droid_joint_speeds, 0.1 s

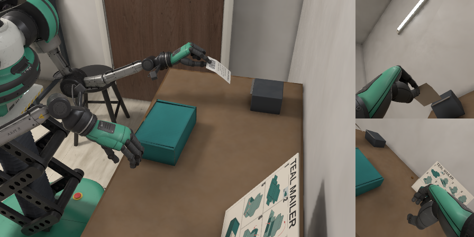R joints 71 73 -53 117 65 -65 33, 539 -267 186, 13 2 -99, 98 18 13, 34, tips 15 23 124, 21 71 125, 4 72 125, -13 72 121, -27 74 109. L joints 21 2 8 99 21 -8 -20, 677 283 166, 92 8 -38, -38 -4 -93, 0, tips 15 -41 124, 16 -53 126, 7 -44 67, -10 -42 59, -22 -40 54. Torso joints 227. Base. Camera 823 -903 861, -17 76 -63, 98 20 -2

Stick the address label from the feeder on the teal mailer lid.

[-0.01, 0.01, 0.00, -0.03, 0.02, 0.03, -0.03, 0.64, 0.000, 0.000, 0.000, 0.000, 0.000, 0.000, 0.000, 0.000, 0.000, 0.000, 0.000, 0.000, 0.000, 0.000, 0.000, 0.02, -0.02, -0.01, -0.02, -0.02, 0.00, -0.01, 1.00, 0.000, 0.000, 0.000, 0.000, 0.000, 0.000, 0.000, 0.000, 0.000, 0.000, 0.000, 0.000, 0.000, 0.000, 0.000, 0.000, -0.119, -0.183, 0.22]
